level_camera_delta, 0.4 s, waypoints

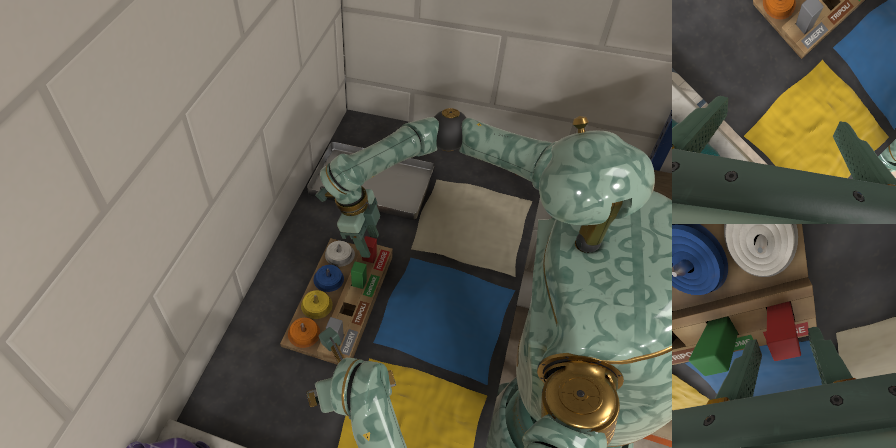R 18 1095 860, 25 96 -8, 35 -1 93, 50. L -31 978 452, -11 90 42, 97 0 25, 110. Base. Camera 1987, -4 77 64, 100 5 0

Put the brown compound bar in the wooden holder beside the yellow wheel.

R527464525500500500500 L500501500 B500500500
